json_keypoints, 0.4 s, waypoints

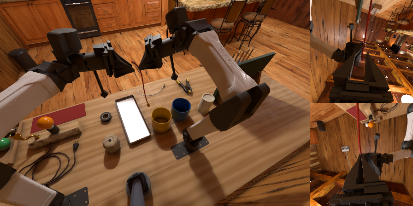R 326 -162 341, 35 87 -35, -93 35 -6, 3. L 326 -117 352, -3 -99 -11, 100 -2 -5, 30. Camera -90 -32 641, 58 -27 -77, -41 -91 0
{"right": {"points": [284.3, -265.7, 383.9, 337.0, -165.6, 342.1, 315.3, -157.5, 340.7]}, "left": {"points": [329.1, 1.9, 365.4, 350.5, -117.9, 350.6, 301.0, -116.8, 353.0]}}

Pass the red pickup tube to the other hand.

{"right": {"points": [284.1, -265.5, 384.0, 335.4, -165.0, 342.0, 316.7, -158.0, 340.7]}, "left": {"points": [323.8, -12.5, 370.3, 354.2, -131.0, 364.0, 304.7, -133.4, 365.3]}}
